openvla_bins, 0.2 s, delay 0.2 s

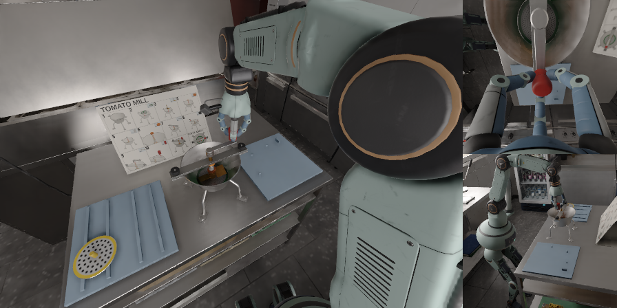R 6 -64 569, -4 69 72, 4 -72 69, 20, tips 0 -16 145, 17 10 146, -15 10 146. Base. Camera 632, 0 -70 -71

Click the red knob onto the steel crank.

128 128 129 128 128 128 9 128 128 128 128 128 128 128 128 128 128 128 128
